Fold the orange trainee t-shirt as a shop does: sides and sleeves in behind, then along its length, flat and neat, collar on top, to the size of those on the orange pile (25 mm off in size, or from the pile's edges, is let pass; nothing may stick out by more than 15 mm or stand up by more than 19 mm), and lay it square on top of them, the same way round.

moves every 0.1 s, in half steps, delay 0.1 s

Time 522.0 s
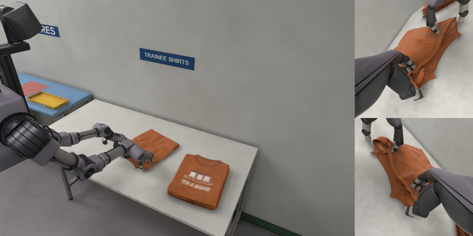C532 R451766544505600506516493598055t515512624i524582625m505582625r486582622l465582609e397693460 L412766578505600506406507466063t515492625i524414625m505414625r486414622l464414610e339692510

hold
Ri500501500m500501500
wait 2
Rm500502500 L499506498
R500506497i500502500 Lm500499500
Lr500500499
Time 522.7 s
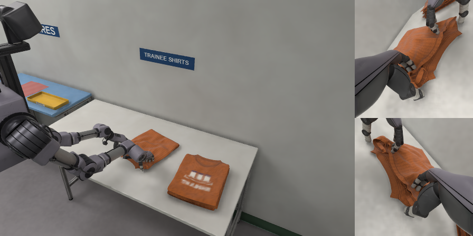C532 R451766544505600507516492598056t515512624i524582625m505582625r486582622l465582609e397693460 L413766578506600506406507466062t515492625i524415625m505415625r486414622l464414610e339692510

L496506498
Rm500501501 Lm500498501
hold
Lr500500501
hold
L499508498m500498501
hold
Ri500501501
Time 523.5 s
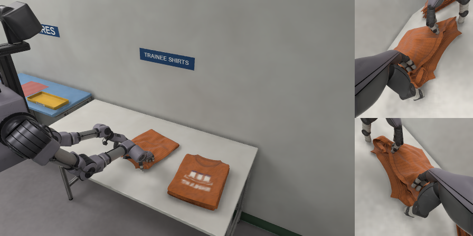C532 R452766544505600507516492598056t515512624i524582626m505582625r486582622l465582609e397693460 L413766578506600506406508466062t515492625i524414625m505415625r486414622l464414610e339692510

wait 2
R497506497499500498500 L496506495501500502500
R497506497500500497500i500501500 L496506495503500500500m500497500
R497506497502500499500 L496508495502500499500
R497506497502500499500t500502500i500500499m500499500r500498500l500499500 Li500502500m500501500r500502500l500501500
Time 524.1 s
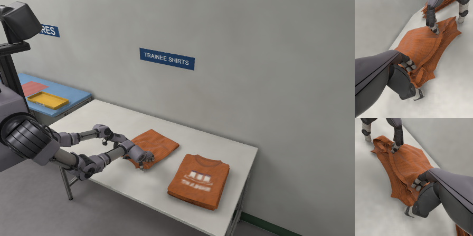C532 R452766544507599508516491598056t515512624i524582626m505583625r486582622l465582609e397693459 L413766578507599508406509467063t515492625i524414625m505414625r486414622l464414610e338693509

Rt500503500r500496500l501496500 L497508497500500500500t500498500m500501500r500504500l501503500
Rt501510499i500496499m500497499r500495500l501495500 Lt500490499i500506500m500503500r501506500l501505500
Rt500502500i500497500m500497500r500498500l500498500 L497506497t501480498i499510500m500505500
R497506497t500504500i500497500m500498500r500497500l500498500 Lt501476497i499512499m500507499r500504500l501503500
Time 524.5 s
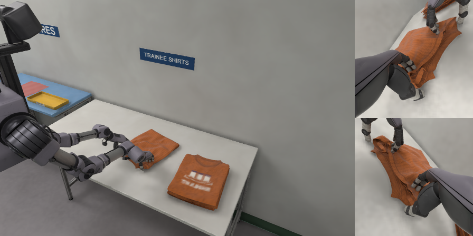C532 R452766544507599509516490598049t515517624i524581625m505581625r486578622l465578609e396694459 L413766578507599508406510466057t515488624i524417625m505416625r486418622l465419610e338693509

R497506497499500498500t501514498i499491500m500495500r500496500l501497500 L496506495502500499500t502474494i499517498m500511499r501506500l501505500
Rt502527494i499485499m500492499 Lt501484496i499515498m500511499r501508500l502508500
R496508495500500500500t502529491i499482497m500490498r500496500l501496500 L496508495t500496499i499509499r501510500l502509500
Rt501519493i499485497m500490498r500495500l501494500 Lt499504502m500505500r501508500l502507500
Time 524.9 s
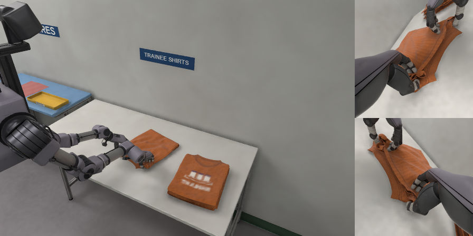C532 R452766545508599510516489598023t516535621i523572625m505575624r487574622l466575609e396694459 L413767578509599509406511467017t517461619i522432624m505427624r487426622l466426610e338693508

Rt500505499i499491498m500493499r501493500l502492500 Lt499508503i500500501m500501500r500503500l501503500
R496508493t499496503i500495500m500496501r501494500 Lt499512503i500497501m500499501r500499500l500499500
Rt499492504i500498500m500500501r500497500l500498500 L495508497501500502500t499514503i500495501m500498501r500496500l499496500
R496510493499500498500t499487505i500501501m500501502r500501500l500501500 L496510495t499509502i500497501m500500501r500499499l500498500
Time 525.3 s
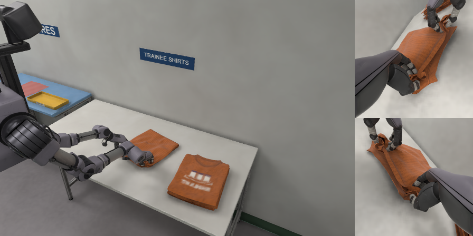C532 R451766545508599510516488598009t516542619i522566624m505567624r487567622l468567609e396694459 L413767578509599510406512467026t515471623i522432625m505428624r487429622l467429610e338693508

Rt499484504i500503501m500502501l499503500 Lt500505501i500497501m500501501r500499499
Rt499489503i500502501m500501501r500501500l500501500 Lt500501501i500499501r500502500l500501500
Ri500500501m500500501r500499500 L495508494m500499500r500503500l501503500
R496508495t500500501i500501501r500498500l500498500 Lt501492499i500504500m500502500r501506500l501506500
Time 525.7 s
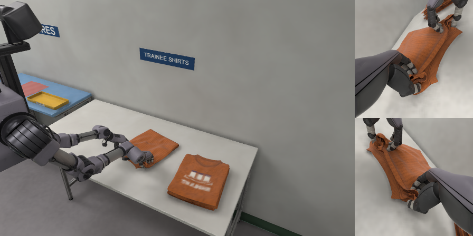C532 R451766545509599511516488598026t515527624i522567625m505568625r487569622l467569609e396694458 L413766578509599510406512467030t515475624i522431625m505429625r487429621l467428610e338693508

Ri500498500m500498500r500497500l501497500 L496510495500500500500t502481495i499510498m500505499
R496510495500500500500t501511497i500497499r500495500l501495500 L496508495t503471489i499516495m500509498r500504500l501504500
R495508494t502522493i499491498m500495499l501495500 Lt502475490i499515495m500509498r500504500l501503500
Rt503530488i499486496m500492498r500497500 L493510495t501485494i499512496m500507498r500504500l501504500
